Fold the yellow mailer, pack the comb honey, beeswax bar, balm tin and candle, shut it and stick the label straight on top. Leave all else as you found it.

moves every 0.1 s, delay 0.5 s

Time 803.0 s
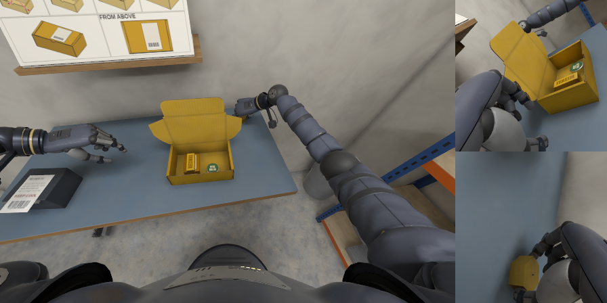C551 R516618400493585552400497491024t515519624i515572625m506544565r490541558l479540553e577588309 L417589321537591519419542460023t515480624i515426626m506457574r490460566l478461560e362537231 E500552

R519485456r500501499l500501499
R518487454
R516487453
R512487452499499500500
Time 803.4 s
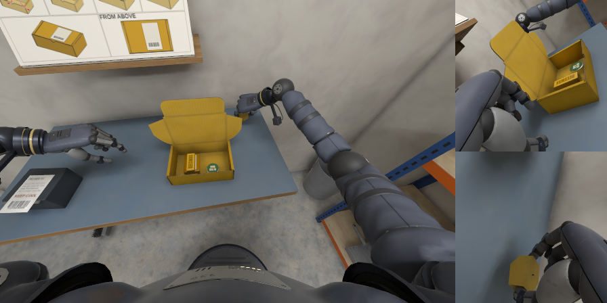C551 R521610390493585553400498491025t515519624i515572625m506545563r490542557l478541551e585588306 L417589321538591519419542460023t515480624i515426626m506457574r490460566l478461560e362537231 E500552

R507487451
R500488451
R490487454499499500500
R478487458
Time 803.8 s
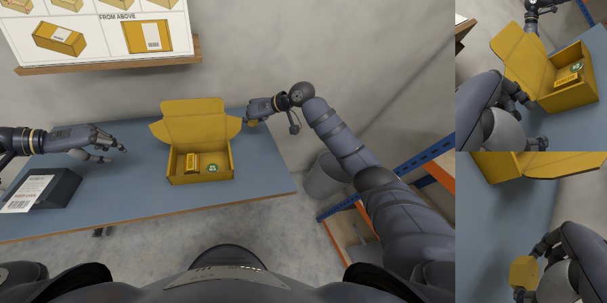C551 R527604373493584553400498491025t515519624i515572625m506545563r490543556l478542551e600591295 L417589321538591519419542460023t515480624i515426626m506457574r490460566l478461560e362537231 E500552

R468489465
R459492474
R453495483500499500500
R451499490
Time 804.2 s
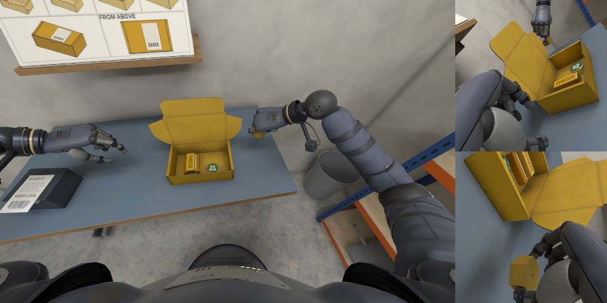C551 R527598352493585553401498490025t515519624i515572625m506545563r490543556l478542551e609591287 L417589321538591519419542460023t515480624i515426626m506457574r490460566l478461560e362537231 E500552

R451503496
R451508502
R457513505
R469518506500499501500
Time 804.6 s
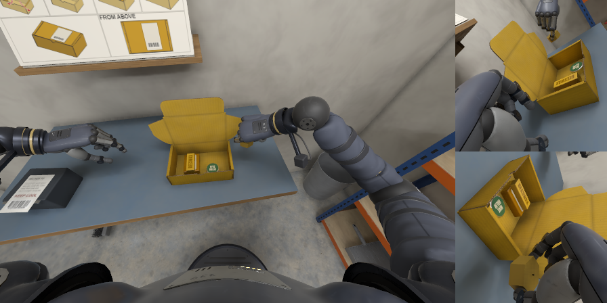C551 R510595339492585553401498489025t515519624i515572625m506545563r490543556l478542551e600593294 L417589321537591519419542460023t515480624i515426626m506457574r490460566l478461560e362537231 E500552

R483522505
R494525502
R499527500
R501527500
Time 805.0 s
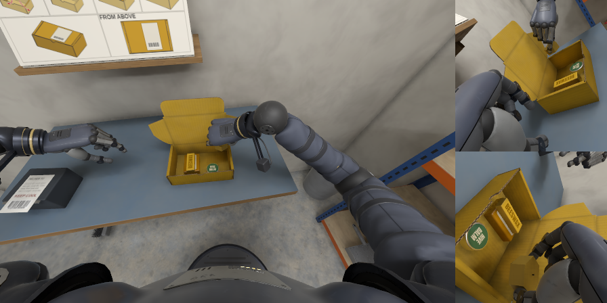C551 R490598340493585552401498489025t515519624i515572625m506545563r490543556l478542551e583596303 L417589321537591519419542460023t515480624i515426626m506457574r490460566l478461560e363537231 E500552

R501524499
R501519500
R501514500
R500509500
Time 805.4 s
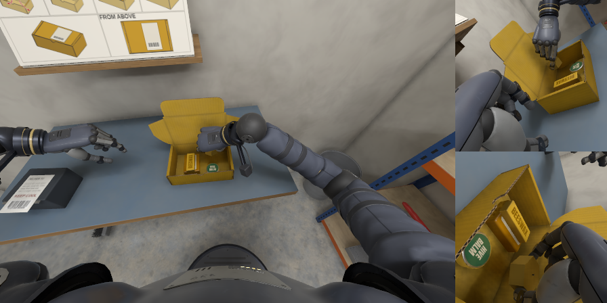C551 R485611341492585552401497488025t515519624i515572625m506545563r490543556l478542551e580600300 L417589321537591519419542460023t515480624i515426626m506457574r490460566l478461560e362537231 E500552

R500504500
hold
hold
Rt500509499i501492499
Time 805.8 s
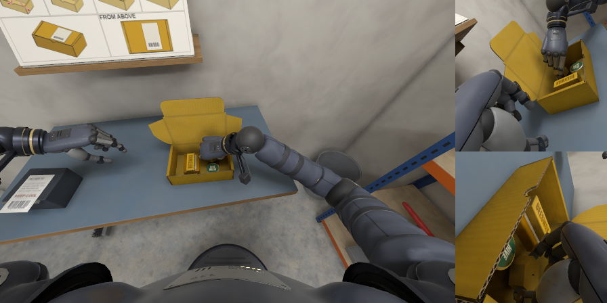C551 R485618341491585552401497488025t515519624i515572625m506545563r490543556l478542551e582604296 L417589321537591519419542460023t515480624i515426626m506457574r490460566l478461560e362537231 E500552

R500500500t500503500i500497500
Rt500499500i500501500
Rt500498500i500502500
Rt500497500i500503500
Rt500496500i500504500
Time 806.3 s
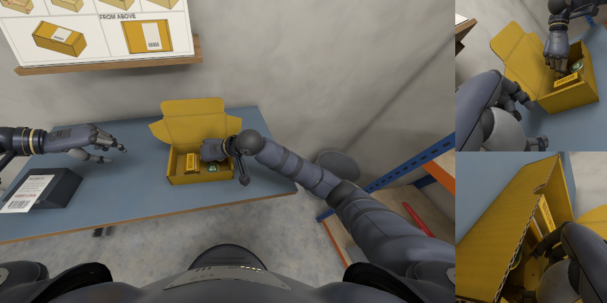C551 R485619341491585552401497488025t515519624i515572625m506545563r490543556l478542551e582604295 L417589321537591519419542460023t515480624i515426626m506457574r490460566l478461560e362537231 E500552

Ri500505500m500499505r500500503l500498504
Rm500498507r500499504l500499503
Rm500498507r500498507l501498505
Rm500500506r500499504l501499502
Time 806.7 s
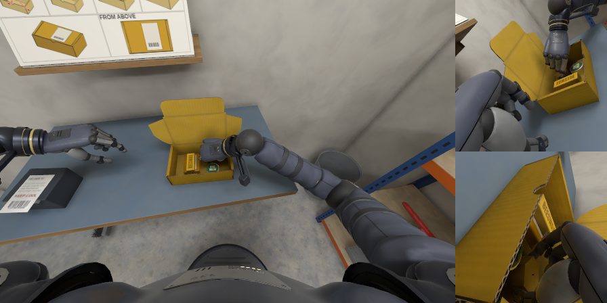C551 R485619341491585552401497488029t514516624i515576625m506545563r490543556l478542551e582604295 L417589321537591519419542460023t515480624i515426626m506457574r490460566l478461560e362537231 E500552

Rt501500500m500501504r500501503l500500502
R500499500m500501503r500500502l500500502
R500497500r500500502
R500491499
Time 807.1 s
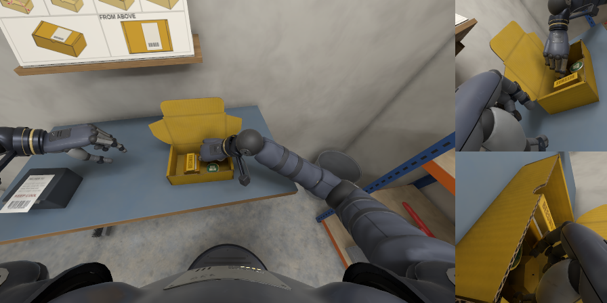C551 R485619341491585552401497488033t514514624i515580625m506543569r490541560l478540554e582604295 L417589321537591519419542460023t515480624i515426626m506457574r490460566l478461560e362537231 E500552

R500486499r500500502l500500502
R501480500
R501477500r500499501
R500485500l501500501
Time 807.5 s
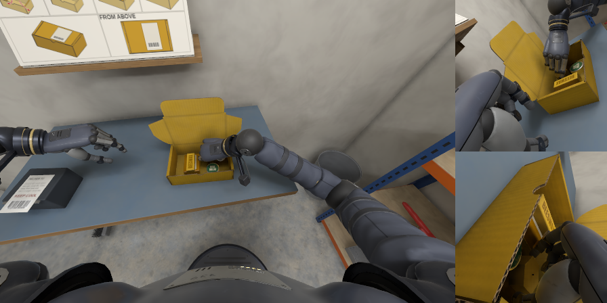C551 R485619341491585552401497488033t515513624i515580625m506544574r490541564l478540557e582604296 L417589321537591519419542460023t515480624i515426626m506457574r490460566l478461560e362537231 E500552

R500495500
hold
hold
hold
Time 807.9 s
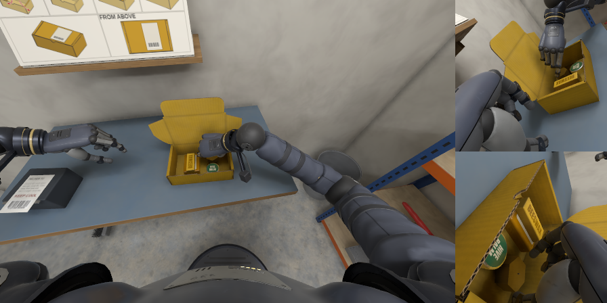C551 R485609341491585552401497488033t515513624i515580625m506544574r490541566l478539559e581601299 L417589321537591519419542460023t515480624i515426626m506457574r490460566l478461560e362537231 E500552

R500495500e498497499 L500495500e500496501
R500488500e498490499 L500488500e500488501
R500480500e499482501 L500480500e500481501
R500475499e499478503 L500475499e500479500
R500476499e499478502 L500476499e500480499
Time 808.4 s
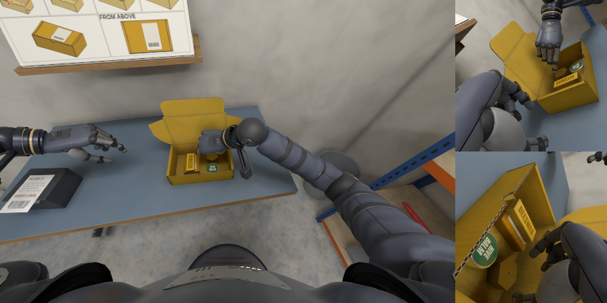C551 R485609341491585552401497488033t515513624i515580625m506544574r490540566l479539560e581601300 L417589321537591519419542460023t515480624i515426626m506457574r490460566l478461560e362537231 E500552

R500479500e500480500 L501479500e500480501
R500480500e500480500 L501480500e500480501
R500481500e500480500 L500480500e500481501
R500483500e500481499 L500483500e500481501
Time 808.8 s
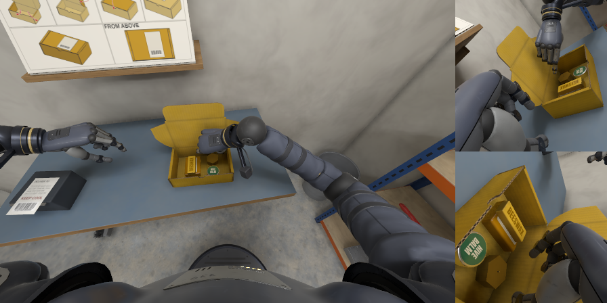C551 R485607341491585552401497488033t515513624i515580625m506544574r490540566l479539560e580601300 L417588321537591519418542460023t515480624i515426626m506457574r490460566l478461560e363537230 E500552

R501489500e501485497 L500489500e499483502
hold
hold
hold
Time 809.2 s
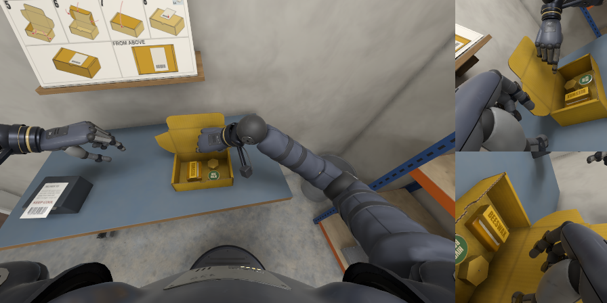C551 R485607341491585552401497488033t515513624i515580625m506544574r490540566l479539560e580600300 L417587321537591519418542460023t515480624i515426626m506457574r490460566l478461560e363536230 E500552

hold
hold
B498500503
R500499500 B489500516
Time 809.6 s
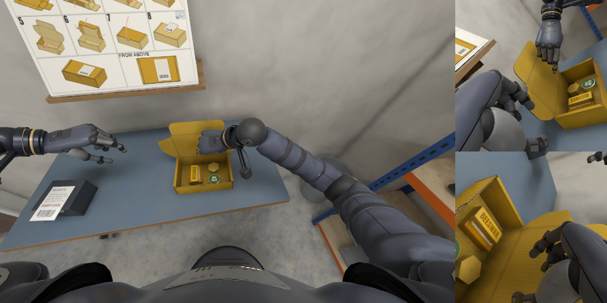C551 R485609341492585552401497488033t515513624i515580625m506544574r490540566l479539560e581601299 L417589321538591519419542460023t515480624i515426626m506457574r490460566l478461560e362537231 E500552

B476499534
R498498496 L499498495500500500500 B467498551
B465498555
B470498546
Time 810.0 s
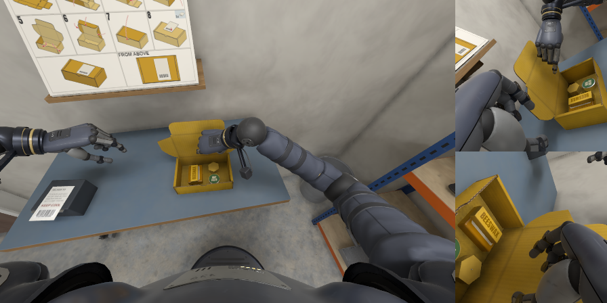C551 R485609341491585552401497488033t515513624i515580625m506544574r490540566l479539560e581601299 L417589321537591519419542460023t515480624i515426626m506457574r490460566l478461560e362537231 E500552

B481499530
hold
R503502506 L503502507
hold
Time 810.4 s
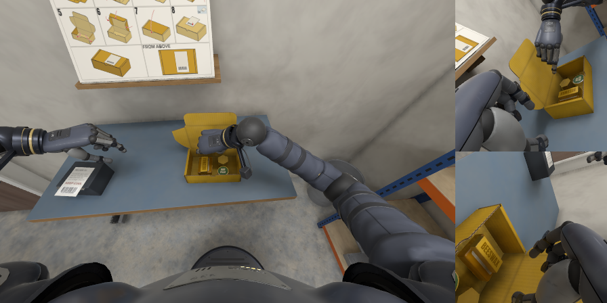C551 R485609341491585552401497488033t515513624i515580625m506544574r490540566l479539560e581601300 L417589321537591519419542460023t515480624i515426626m506457574r490460566l478461560e363537232 E500552

hold
hold
hold
hold
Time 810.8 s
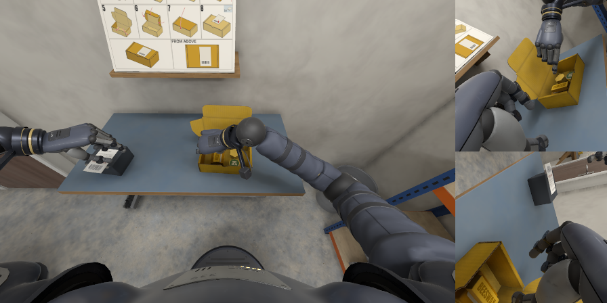C551 R485609341491585552401497488033t515513624i515580625m506544574r490540566l479539560e580601299 L417589321537591519419542460023t515480624i515426626m506457574r490460566l478461560e362537231 E500552

hold
hold
hold
R506501500497507502500t500503500i500497500 L507499506498500497500t500503500i500497499
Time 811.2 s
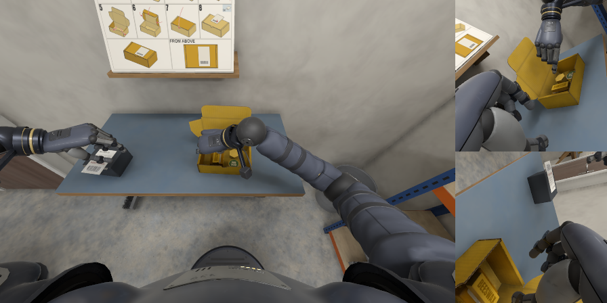C551 R485609341491585552401497488033t515513624i515580625m506544574r490540566l479539560e581601300 L417589321537591519419542460023t515480624i515426626m506457574r490460566l478461560e363537232 E500552

R511502502495514504500t500508499i501493499m500500499r500500499l500500499 L514499515497501494500
R513503503494517505500t500503500i500497500m499500500r499500500l500499500 L516500519496501492500i500498500
R513504503494517505500t500499500i500502500m500500501r500500501 L516500519496501492500
R513503502494517505500m500500501r500500501 L516499518496501493500
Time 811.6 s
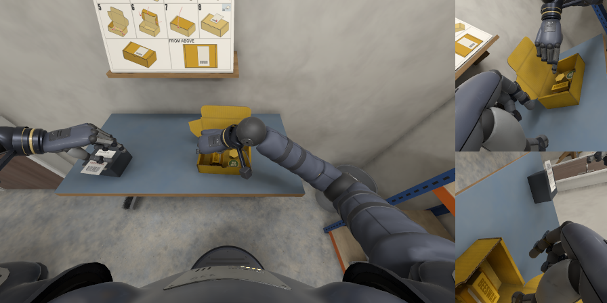C551 R485609341491585552401497488033t515513624i515580625m506544574r490540566l479539560e581601299 L417589321537591519419542460023t515480624i515426626m506457574r490460566l478461560e363537231 E500552

R513502502494517505500i500502500 L516499517496500493500
R513503502494517505500 L516499517497500493500
R514503503494517505500 L516500517497501493500
R514503503494517505500 L517500518496501492500
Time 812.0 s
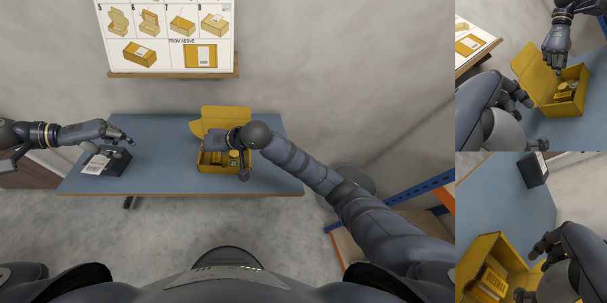C551 R491610341497589545402489515029t515517624i515577625m506544574r490540566l479539560e582605295 L425589329549587512423549458027t515482624i515423626m506457574r490460566l478461560e361546240 E500552

R513503502494516505500 L517499519496500492500
R513503502494516505500 L517499518496500492500
R513503502494517505500 L517499518496501492500
R513503502494517505500 L516500517497501493500
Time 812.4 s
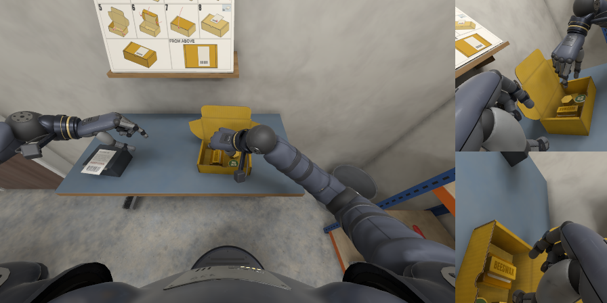C551 R496612342500593538409485538030t515516624i515578625m506544574r490540566l479539560e583609291 L431589336557582507428554456027t515482624i515424626m506457574r490460566l478461560e362556250 E500552

R513503503494516505500 L516500517497500493500
R514503503494516504500 L516500517496500493500e512521519
R514503502494517504500 L516500518496501493500e515524520
R514503502494517505500 L517500518496501492500e517525520
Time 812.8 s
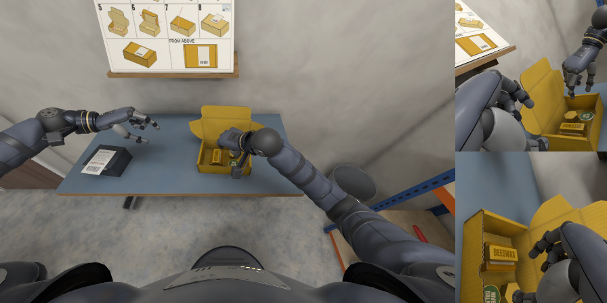C551 R502613343501596528423483562031t515516624i515578625m506544574r490540566l479539560e583612287 L439588344567575501434559453027t515482624i515424626m506457574r490460566l478461560e365566260 E500552

R513503503494517505500 L517500519496501492500e519524520
R513503503494517505500 L517500518496500492500e520523519
R514503502494516505500 L517500517496500492500e521522518
R514503502493516505500 L516500517496501493500e522520518
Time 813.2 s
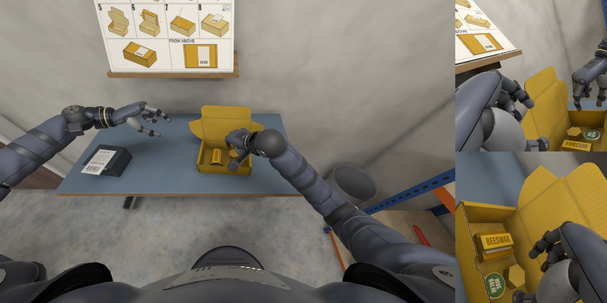C551 R509615344499598518446485583031t515516624i515578625m506544574r490540566l479539560e581615283 L448588352575566495441564450027t515482624i515424626m506457574r490460566l478461560e371575269 E500552

R514503502494517504500 L516500517497501493500e524519518
R514503502494517504500 L516500517497500493500e525518517
R514503502494516505500 L516501517496500493500
R514504502494516505500 L517500518496501492500
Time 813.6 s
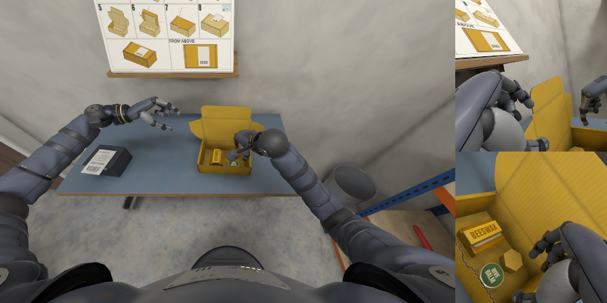C551 R514616344495599510466489594031t515516624i515578625m506544574r490540566l479539560e579617281 L455588359582557491448567447027t515482624i515424626m506457574r490460566l478461560e380585278 E500552

R513503502494516504500 L517500517496501493500
R508502502496510503500 L511500511497500496500
hold
hold
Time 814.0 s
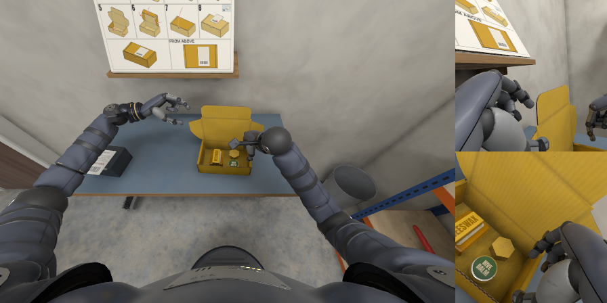C551 R520618345489599502492497600031t515516624i515578625m506544574r490540566l479539560e577619279 L462587367587547487455569444027t515482624i515424626m506457574r490460566l478461560e390593286 E500552

hold
hold
L501500500
R501500500
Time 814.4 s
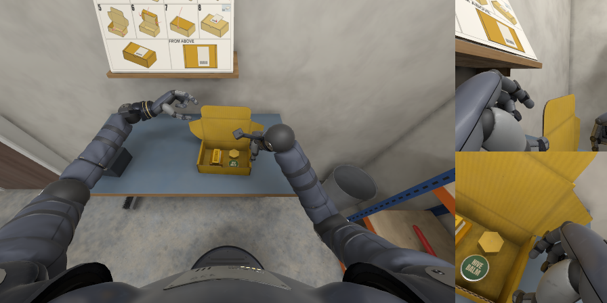C551 R523619346484599498507503600031t515516624i515578625m506544574r490540566l479539560e575620278 L467587372590540485459570441027t515482624i515424626m506457574r490460566l478461560e397594290 E500552

hold
hold
hold
R499508500 L506502500
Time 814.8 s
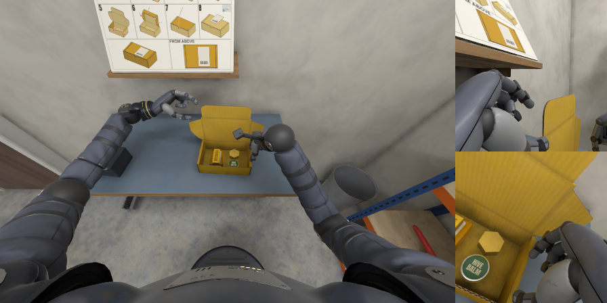C551 R523619346485599498507503600031t515516624i515578625m506544574r490540566l479539560e575620278 L467587371590540485459570441027t515482624i515424626m506457574r490460566l478461560e396594290 E500552

R498515499500500499500 L513503500500500499500
R499514498 L516503499
R500510499 L516503499499500500500
R500510500 L515503498
R500511500 L514503498
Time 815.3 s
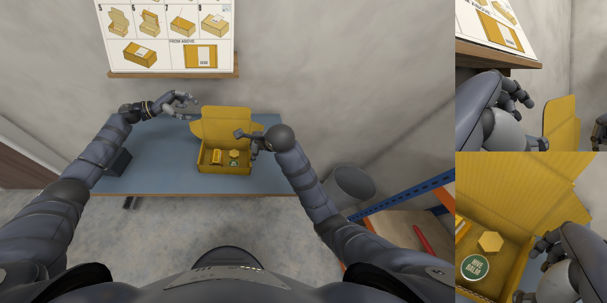C551 R523620346485599498507503600031t515516624i515578625m506544574r490540566l479539560e575620277 L468587371590540485459570441027t515482624i515424626m506457574r490460566l478461560e397595290 E500552

R500513499 L512503499502500500500
R500516499 L510503500505501499500
R500516500498500500500i500501501 L506503501511501499500
Rt500499501 L502503502515502498500e508505503
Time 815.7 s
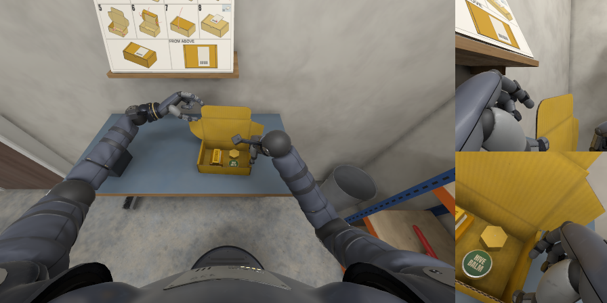C551 R523625346485599499507502600030t515516624i515577625m506544574r490540566l479539560e576622274 L474589371591539484460569440027t515482624i515424626m506457574r490460566l478461560e399597291 E500552

L500502502517503497500
L500501502518502497500
Ri499502501 L501503501518502498500
Rt499499501i499503501 L500503500518502498500
